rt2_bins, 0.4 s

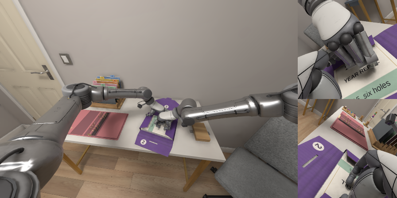R 567 39 26, 0 7 -100, 8 99 7, 11, tips 16 31 122, 18 70 124, 7 47 80, -11 43 71. L 643 72 19, 0 -5 -100, 5 100 -5, 104, tips 6 40 114, 25 -142 112, 7 -142 112, -11 -143 108. Base. Camera 142 21 557, 79 19 -58, 24 -97 0

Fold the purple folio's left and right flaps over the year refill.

0 128 128 128 128 128 128 231 128 129 128 128 128 128 128 128 128 128 128 128 128 128 128 128 128 128 0 128 128 128 128 128 128 128 128 128 128 128 128 128 128 128
